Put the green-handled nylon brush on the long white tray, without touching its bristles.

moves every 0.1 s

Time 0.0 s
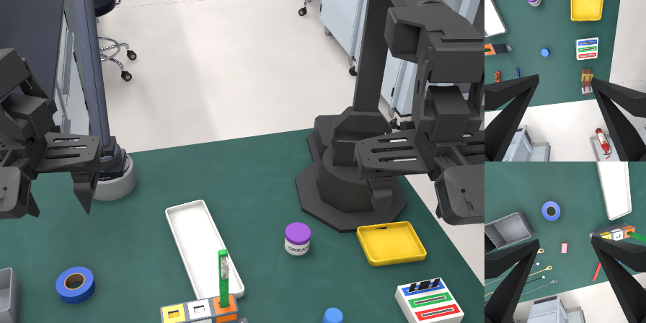C540 R442622359499600500600501508066 L551610350500600501600500507066

R500489500499500497500 L500496500498500500500
L495500499496502502500
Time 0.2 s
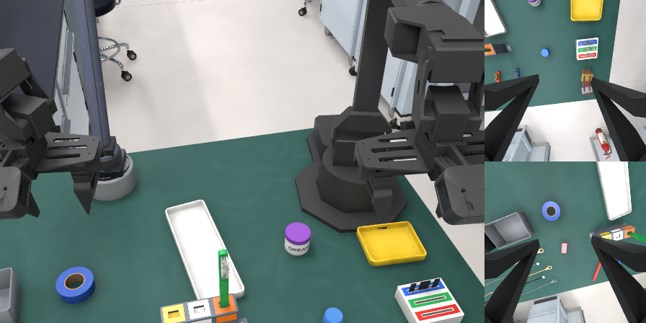C540 R442622359499600500600501508066 L551610350500600501600500507066

L488507499492506505500
L479514500487510508500
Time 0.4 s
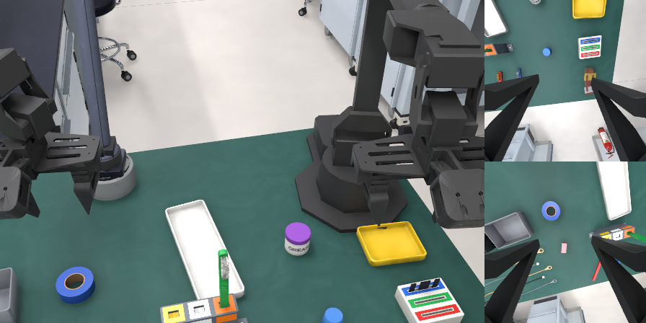C540 R442622359499600500600501508066 L549613350498600499600502504066

L473518500483513510500
L471519500481514511500
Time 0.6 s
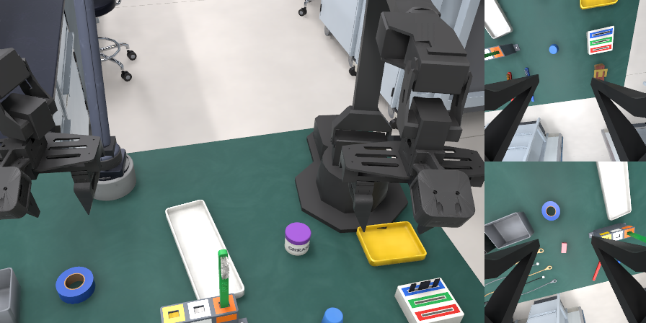C540 R442622359499600500600501508066 L545616350492599490600508496066

L471520500481514512500
L472519500481514512500
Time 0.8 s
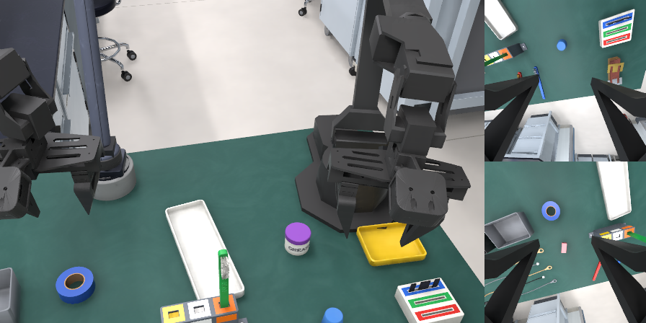C540 R442622359499600500600501508066 L540620350484597482598513487066

L472518500481514513500
L473517499481514513500
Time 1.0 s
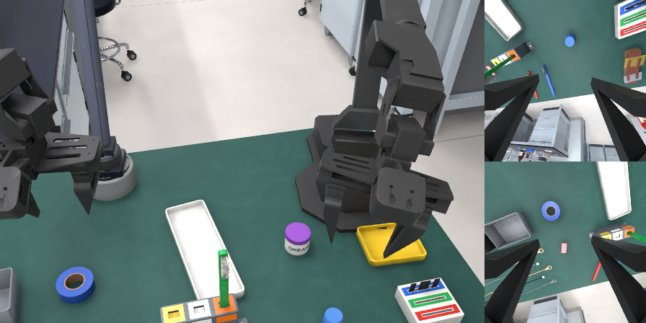C540 R442622359499600500600501508066 L536624350476594475596518477066

L474515498482513513500
L475514498482513513500
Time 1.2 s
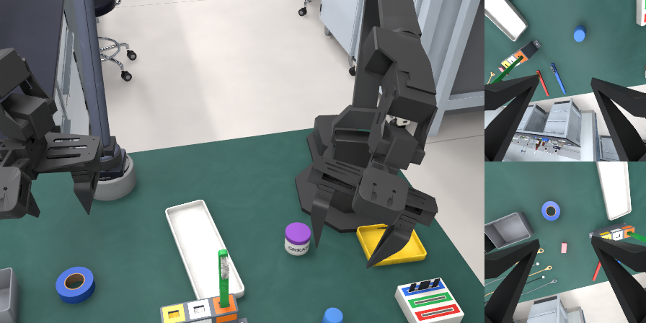C540 R442622359499600500600501508066 L533627350470591470593521469066

L476513498482513513500
L476512499481513513500
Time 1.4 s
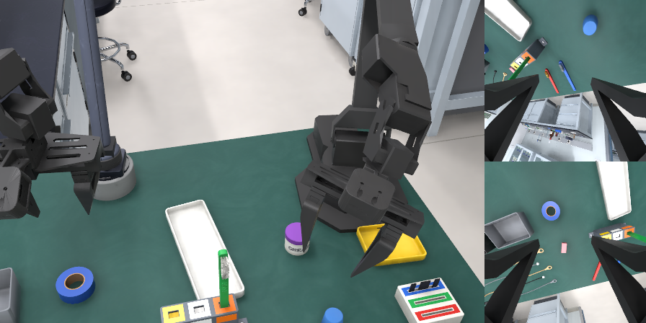C540 R442622359499600500600501508066 L528631350459584464587524456066

L476511499482512513500
L476509499482512514500
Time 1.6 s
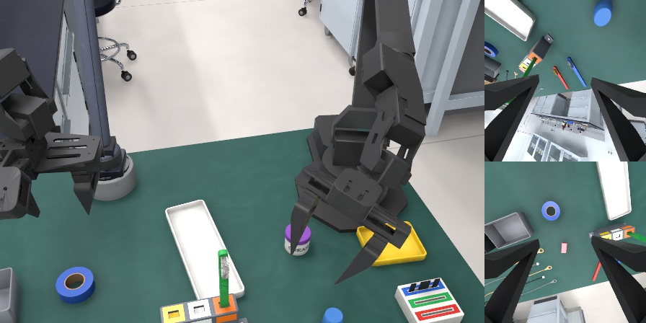C540 R442622359499600500600501508066 L524633350451578460581524446066

L478508498483511514500
L479509497484511514500
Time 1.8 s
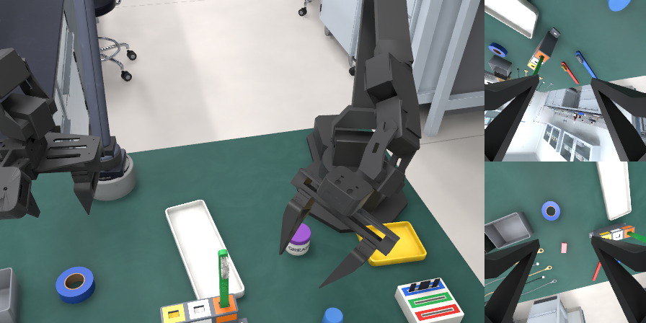C540 R442622359499600500600501508066 L521634350444572458576523439066

L480510496485511514500
L480509496485511514500
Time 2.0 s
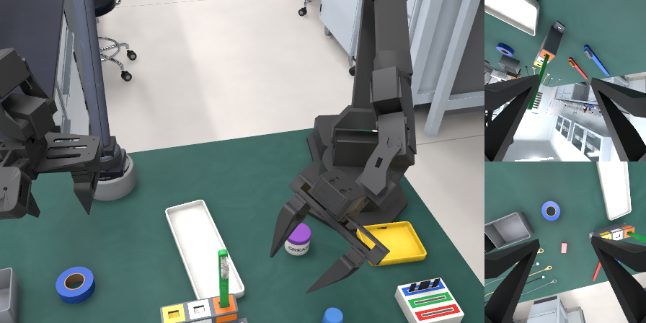C540 R442622359499600500600501508066 L518636350436564457569522431066

L481508497485511515495
L481506497486511515500
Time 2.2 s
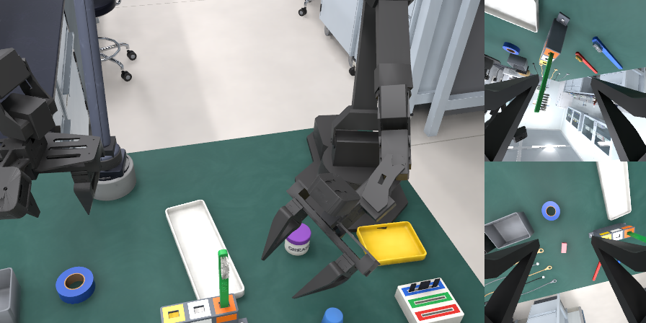C540 R442622359499600500600501508066 L514639349427553457560519422062

L483504497486512515490
L483502497485512515500
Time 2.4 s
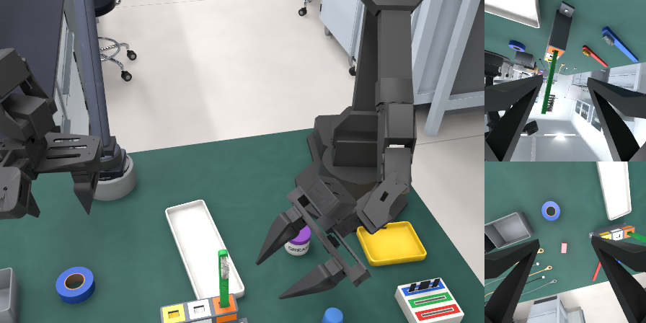C540 R442622359499600500600501508066 L511640349420544459552516416056

L484501497485512514495
L486500497485512514500
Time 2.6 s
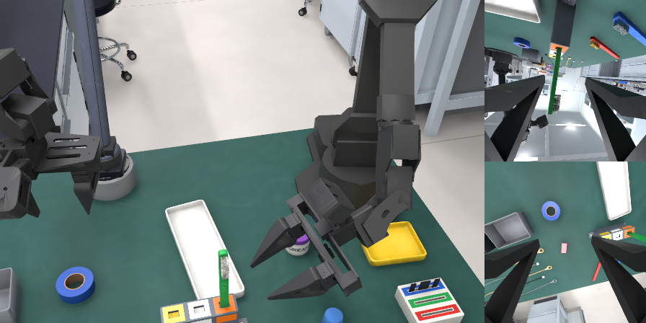C540 R442622359499600500600501508066 L508641349415535462545511411051

L487499497485513514495
L488498496485513513500
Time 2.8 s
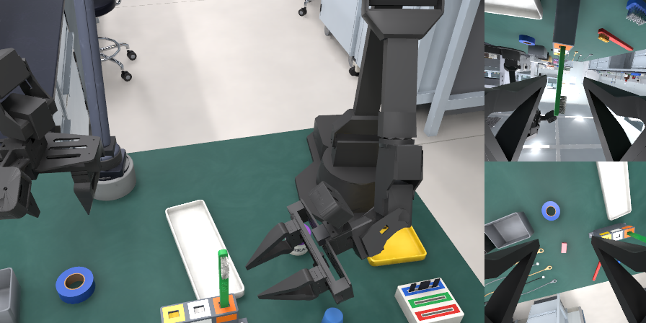C540 R442622359499600500600501508066 L507642349411529465539508408046

L490495495485512513500
L492494494488509510500
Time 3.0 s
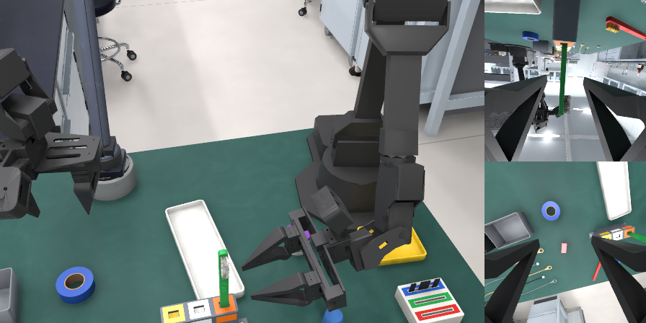C540 R442622359499600500600501508066 L504642349406518471530501404046

L495494495492506507500
L497494495495503504500
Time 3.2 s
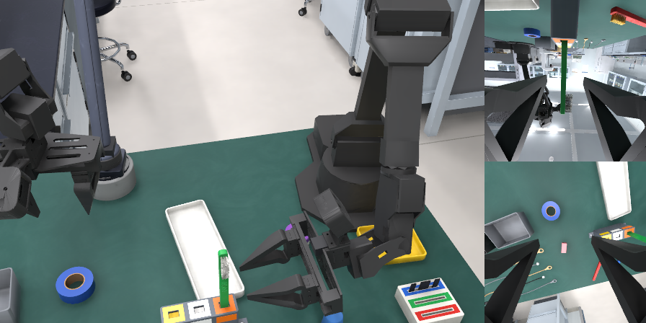C540 R442622359499600500600501508066 L504641349405514474527499404046

hold
hold
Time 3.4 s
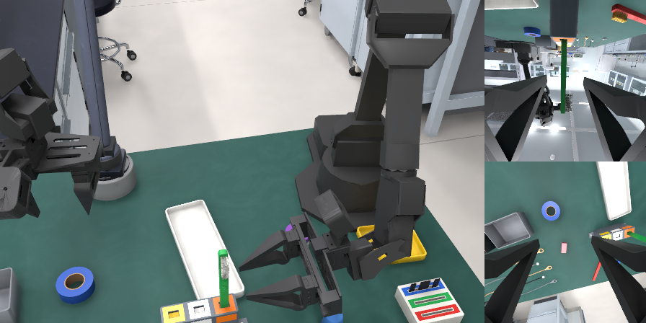C540 R442622359499600500600501508066 L504641349404513474526499403046

L499496496498500501496
L495501496
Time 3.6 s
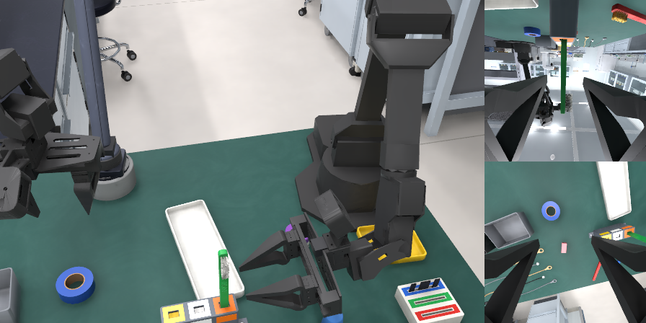C540 R442622359499600500600501508066 L504641349404513474526499403045

L490506495499500501489
L484508495
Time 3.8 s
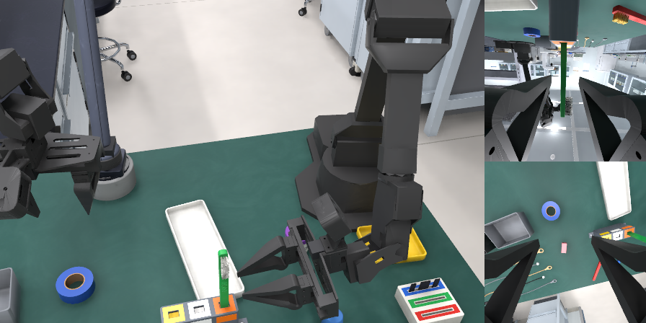C540 R442622359499600500600501508066 L503643348404513474526499403035

L482507494500499501491
L483504493
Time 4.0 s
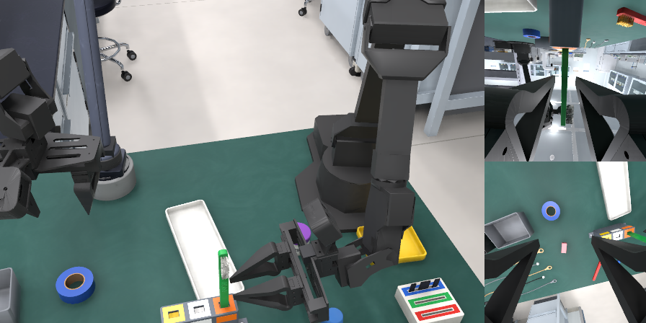C540 R442622359499600500600501508066 L500644348404513474526499403026

L485501493
L490499493
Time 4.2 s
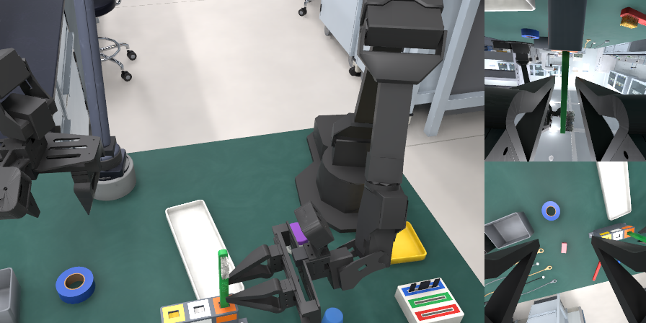C540 R442622359499600500600501508066 L497645348404513474526500404026

hold
hold
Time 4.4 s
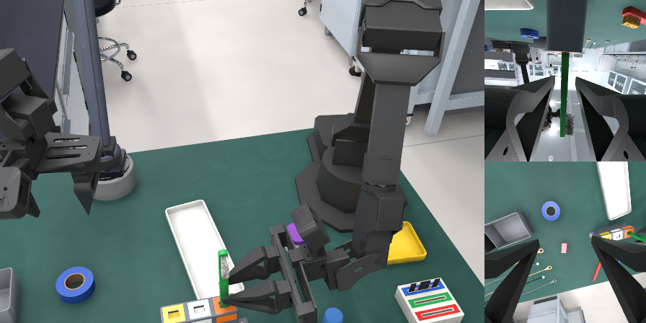C540 R442622359499600500600501508066 L496646347404513474526500404026

L499496496498500500474
hold
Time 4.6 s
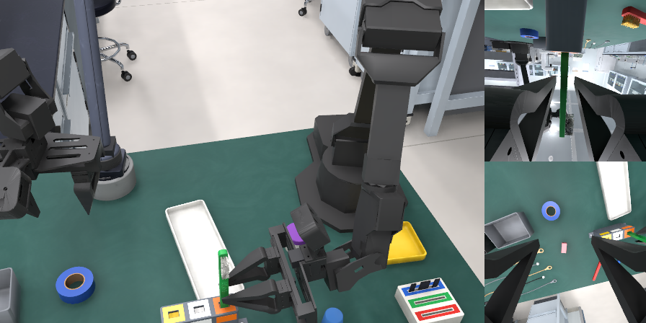C540 R442622359499600500600501508066 L496646347404513474527500404018

hold
hold
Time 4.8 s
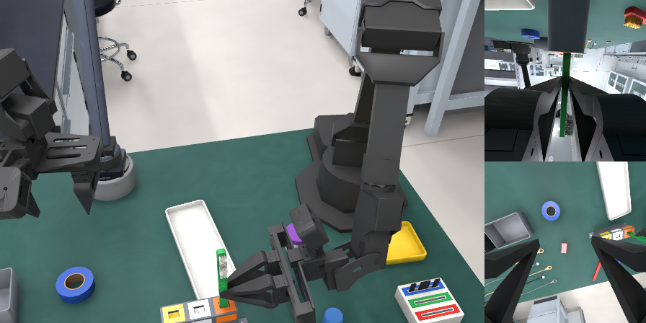C540 R442622359499600500600501508066 L495646348404513475526501403007

L501496495
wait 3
L501489494
L501482495
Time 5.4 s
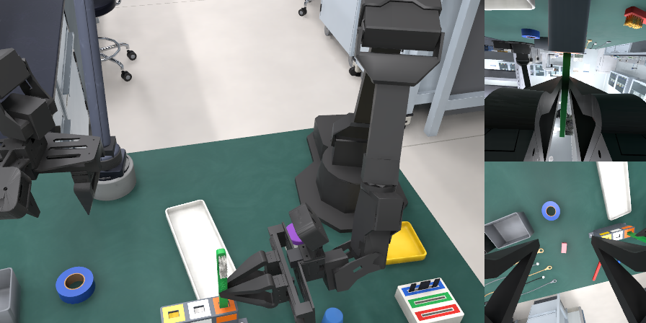C540 R442622359499600500600501508066 L496646348404513475526501403007

L501473495
L501464495
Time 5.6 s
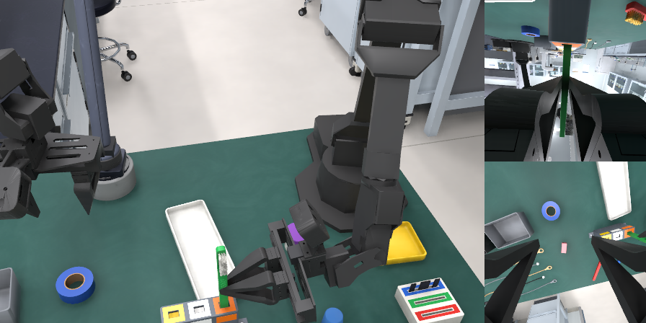C540 R442622359499600500600501508066 L496644348404514474526502403007

L501459495
L501457496
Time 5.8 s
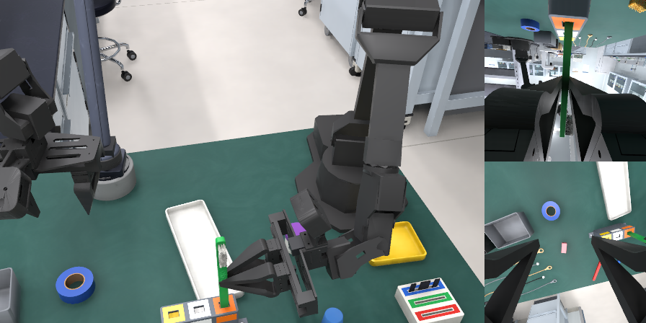C540 R442622359499600500600501508066 L496639348404514475526502403007

L500455496
L500456497
